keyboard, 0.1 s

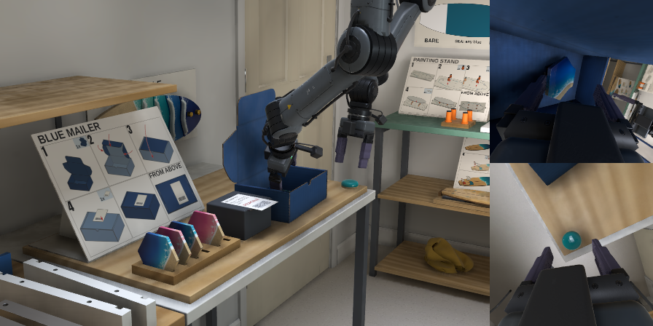R 306 495 1899, -16 98 -14, -65 0 76, 78. L 101 493 1734, 7 76 65, 40 -62 68, 94. Base. Camera 589, 0 25 97, 100 1 0

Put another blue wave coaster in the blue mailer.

L> f1
